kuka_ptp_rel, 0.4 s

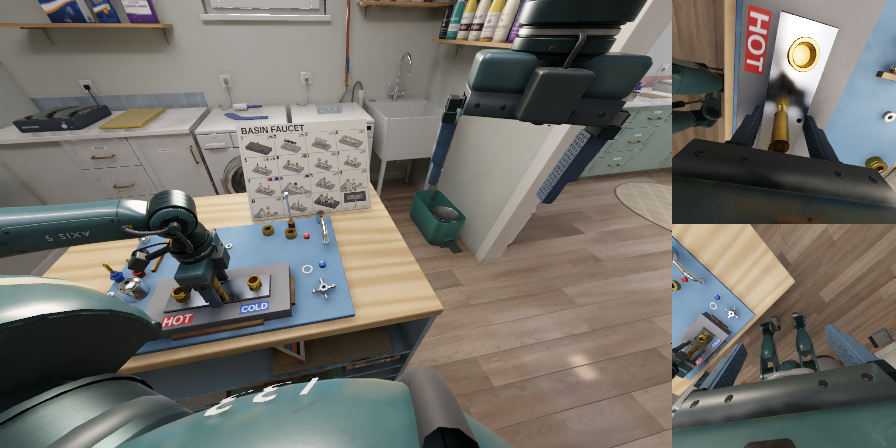R joints 128 25 -94 95 -55 99 -108, 388 -66 357, 0 0 -100, 0 -100 0, 110. L joints 50 94 -65 133 -98 78 -19, 286 360 64, 0 0 -100, 87 50 0, 56. Torso joints 416. Base. Camera 109 28 492, 71 25 -66, 33 -94 0

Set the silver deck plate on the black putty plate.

L: PTP_REL {A1 -0.11, A2 -0.06, A3 -0.08, A4 -0.10, A5 -0.11, A6 -0.14, A7 -0.04}
L: GRIP(71.1)
